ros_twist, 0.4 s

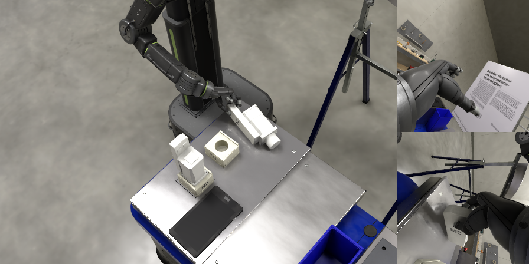R 334 -232 808, 70 -12 -70, 17 99 0, 18, tips 14 23 104, 19 53 104, 5 55 105, -9 33 49, -18 33 44. L 549 51 1272, -7 -99 10, -92 3 -38, 81, tips 13 10 103, 18 -89 104, 3 -89 105, -11 -90 102, -24 -88 86. Camera 1028 -901 2224, -43 31 -85, 71 69 -11

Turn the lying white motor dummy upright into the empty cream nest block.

right_twist: {linear: {x: 0.034, y: 0.074, z: 0.080}, angular: {x: 0.16, y: 0.47, z: -0.49}}
right_gripper: {position: 0.004}
right_thumb: {thumb_x: 0.000, thumb_y: 0.000, thumb_z: 0.000}
right_index: {index_x: 0.000, index_y: 0.000, index_z: 0.000}
right_middle: {middle_x: 0.000, middle_y: 0.000, middle_z: 0.000}
right_ring: {ring_x: 0.000, ring_y: 0.000, ring_z: 0.000}
right_little: {little_x: -0.001, little_y: 0.003, little_z: -0.001}
left_twist: {linear: {x: 0.000, y: 0.001, z: 0.000}, angular: {x: 0.00, y: 0.00, z: 0.00}}
left_gripper: {position: 0.081}
left_thumb: {thumb_x: 0.000, thumb_y: 0.000, thumb_z: 0.000}
left_index: {index_x: 0.000, index_y: 0.000, index_z: 0.000}
left_middle: {middle_x: 0.000, middle_y: 0.000, middle_z: 0.000}
left_ring: {ring_x: 0.000, ring_y: 0.000, ring_z: 0.000}
left_little: {little_x: 0.000, little_y: 0.000, little_z: 0.000}
